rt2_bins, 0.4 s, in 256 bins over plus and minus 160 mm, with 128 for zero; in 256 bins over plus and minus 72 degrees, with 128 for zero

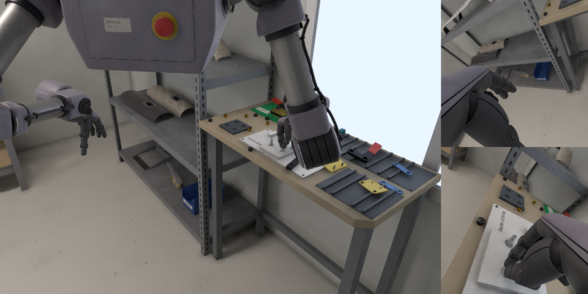R 391 -304 44, 3 7 -100, 86 50 6, 0, tips 15 40 124, 21 49 124, 5 57 125, -12 43 55, -28 40 51. L 180 300 116, 0 0 -100, -100 0 0, 96, tips 15 12 123, 26 -105 124, 5 -106 125, -16 -106 122, -40 -102 103. Base. Camera -690 -243 628, 86 13 -49, 15 -99 0

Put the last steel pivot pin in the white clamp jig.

0 113 127 138 129 118 129 255 128 128 128 128 128 128 128 128 128 128 128 128 128 128 128 128 128 128 128 128 128 0 128 128 128 128 128 128 128 128 128 128 128 128 128 128 128 128 128 128
